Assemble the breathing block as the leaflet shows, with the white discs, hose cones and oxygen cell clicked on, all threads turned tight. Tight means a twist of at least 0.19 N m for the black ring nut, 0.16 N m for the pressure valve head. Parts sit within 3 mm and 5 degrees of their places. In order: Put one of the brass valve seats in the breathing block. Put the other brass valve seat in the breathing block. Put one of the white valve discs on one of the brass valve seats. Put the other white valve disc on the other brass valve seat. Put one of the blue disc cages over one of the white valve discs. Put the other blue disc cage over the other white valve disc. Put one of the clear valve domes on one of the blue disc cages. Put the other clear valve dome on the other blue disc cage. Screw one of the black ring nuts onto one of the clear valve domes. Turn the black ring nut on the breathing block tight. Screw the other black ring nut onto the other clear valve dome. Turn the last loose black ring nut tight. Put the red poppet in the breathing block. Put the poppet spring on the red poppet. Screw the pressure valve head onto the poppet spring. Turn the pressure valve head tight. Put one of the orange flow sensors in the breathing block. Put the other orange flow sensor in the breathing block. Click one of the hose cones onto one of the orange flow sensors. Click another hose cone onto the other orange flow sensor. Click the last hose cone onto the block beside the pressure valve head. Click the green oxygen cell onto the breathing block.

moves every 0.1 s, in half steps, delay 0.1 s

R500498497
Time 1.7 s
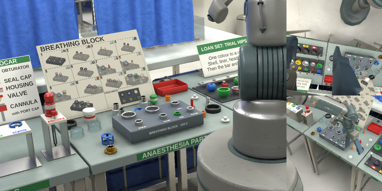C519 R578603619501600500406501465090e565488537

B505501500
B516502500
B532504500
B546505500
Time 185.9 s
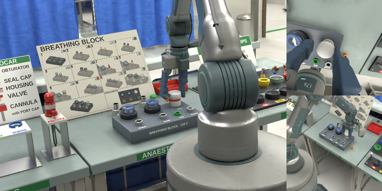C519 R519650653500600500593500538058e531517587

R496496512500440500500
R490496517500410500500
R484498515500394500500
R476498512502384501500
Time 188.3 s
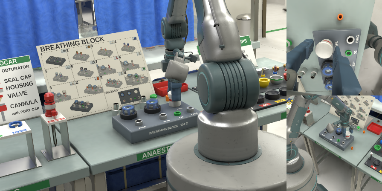C519 R515650645499600500518500402058e529514582

hold
hold
hold
hold
R500496497498502499495
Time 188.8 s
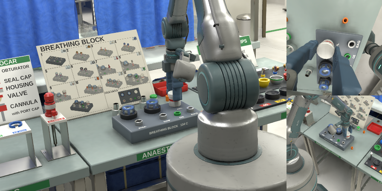C519 R516650646500600501529501404047e529514583

hold
R498496496500506500500
R494498495500528500500
R489498495498554499500
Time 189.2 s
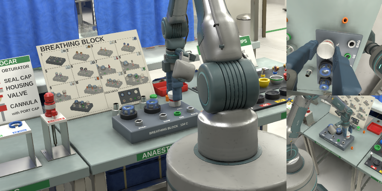C519 R515650646500600501527501404047e529514583

R484498495498580499500
R481498499499600502500
R480498503499608502500
R480496508499610502500
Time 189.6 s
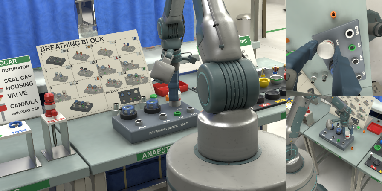C519 R512650646501600501474501403047e527514583

R483496510499610502500
R485496514500610503500
R490496517502610501500
R494496518502610501500
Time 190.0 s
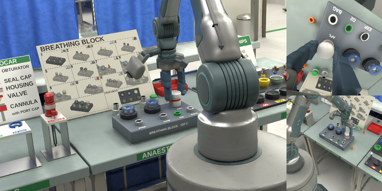C519 R509650648501600500418501442047e525516584

R499496519502610501500
R503496520502610501500
R507496517502610501500
R511496515501610498500
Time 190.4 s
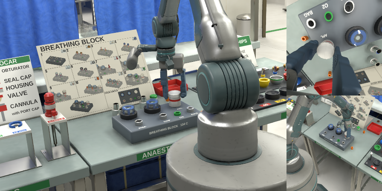C519 R508650653500600499404500528047e525518587

R515496513501610498500
R517496510501612498500
R520496507501612498500
R520496502500610497500
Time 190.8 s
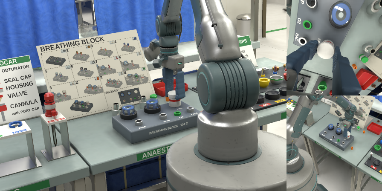C519 R511651656499600500453500588046e527519589

R522494496500610497500
R522494494500610497500
R521494488498610499500
R518494486498604499500
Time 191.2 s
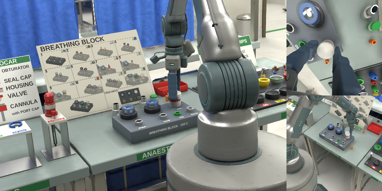C519 R516651657499600501531499595046e529518589

R512494487497580498500
R507494490497550498500
R503494492498526499500
hold
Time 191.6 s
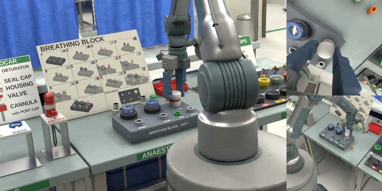C519 R518651655500600500576500565047e530518588

hold
hold
R500496497499506502511
hold
hold
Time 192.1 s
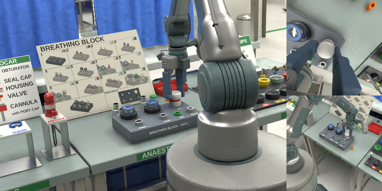C519 R519650655500600500579500562047e530518588

R500496497502504501500
hold
hold
hold
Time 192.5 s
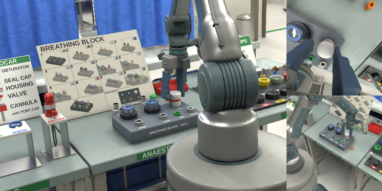C519 R519650655500600501580500561058e530517588

hold
R500484497
R501468498
R500440500
R499422502500496500500
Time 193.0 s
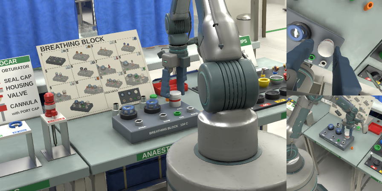C519 R519648655500600500580500560058e531516586

R497418508501482498500
R495428516502462497468
R492448529504436495500
R489468542506414495500
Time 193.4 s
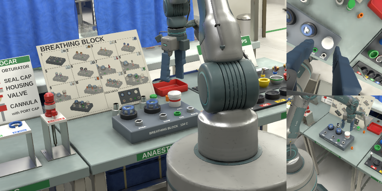C519 R518632657501600501571498570058e531511579

R486484549510400497500
R486492554511396498500
R484496553512392501500
R484500553512392504500
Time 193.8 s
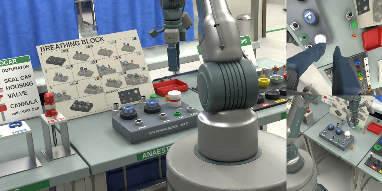C519 R516628667501600507511492599026e530513582

R484508550513394507500
R484518550513394507500
R482530549510396507500
R482540546507398510500
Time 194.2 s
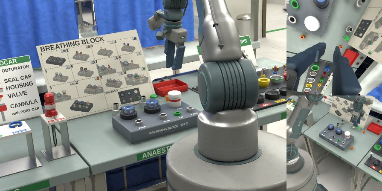C519 R512630678491599512439485578026e531518588

R483544544506398512500
R483544544505398511500
R484544543502400511500
R485546538500406510500
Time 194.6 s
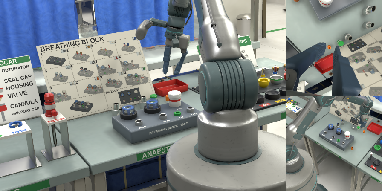C519 R509638687479598505405479525026e533530602

R489552529500424510500
R490558520500444507500
R496562509499468504500
R496560502502486501500
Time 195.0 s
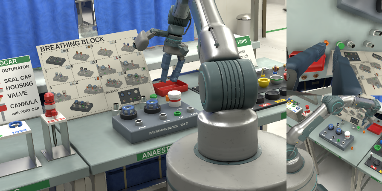C519 R506651695474596489412472463026e532549615

R498544499
R498526499
R500512497500502500500
hold
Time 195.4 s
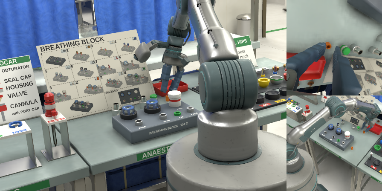C519 R506661695475596487414472457026e532556618

hold
hold
hold
R500502497
R500508497
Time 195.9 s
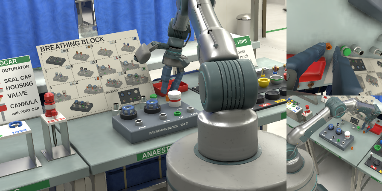C519 R506662695474596487414471457026e532557618

R500518497
R500524497
R500518497
R501508498
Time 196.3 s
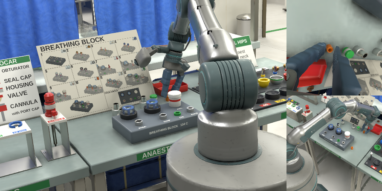C519 R506667695474596487414471457026e532559619

hold
hold
R500496497500500500490
hold
hold
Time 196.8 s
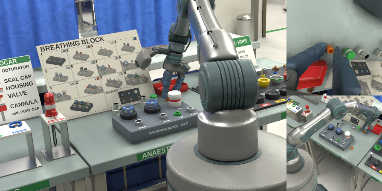C519 R507667695474596487414471458026e532560619

hold
hold
hold
R500486497501500498497
R499472494
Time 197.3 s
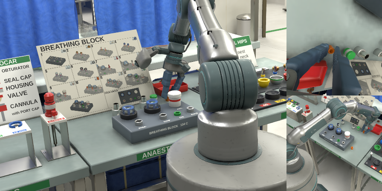C519 R507667695474596487414471458018e532560620

R498448486
R497434470
R494422444499500502500
R491424414
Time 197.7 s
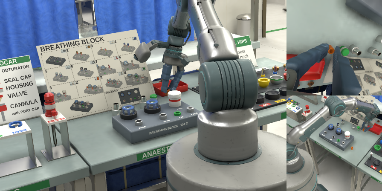C519 R506658693475596488414472457017e532552616

R490426391
R488430377499500502500
R488436373
R488448370
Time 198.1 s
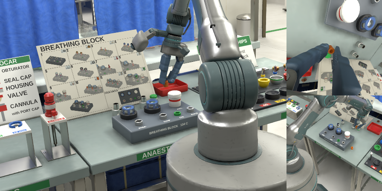C519 R504643673474596488414471458017e532529600

R487468365496498502500
R487488362
R488512367
R489534376497500500500
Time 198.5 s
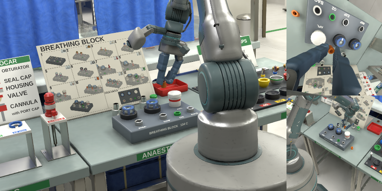C519 R502636646473595487415470457017e532513581

R490552399498500503500
R494556424
R497544456
R498528479
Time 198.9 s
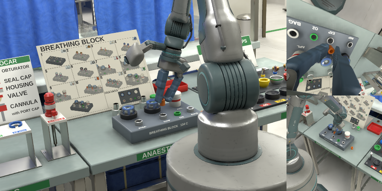C519 R500646624471595487415468457017e531509575

R500512493
hold
hold
hold
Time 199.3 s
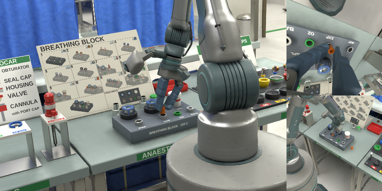C519 R499650622471595486415468458017e530510577

hold
R501500498
R501502498
R501504498
R501506498
R501506498
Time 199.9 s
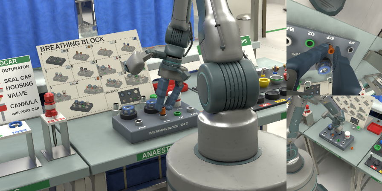C519 R500650622471595486415468457017e530510577

R500508497
R498506499
R498506499
R501506498
